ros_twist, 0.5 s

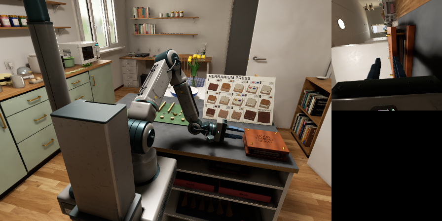R 398 -397 76, 2 -100 -5, 0 5 -100, 29. Base. Camera -451 -258 560, 87 25 -42, 27 -96 -1

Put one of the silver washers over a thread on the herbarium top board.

twist: {linear: {x: 0.119, y: 0.121, z: 0.022}, angular: {x: 0.68, y: -0.51, z: 0.38}}
gripper: {position: 0.029}
cmd_vel: {linear: {x: 0.000, y: 0.000}, angular: {z: 0.000}}
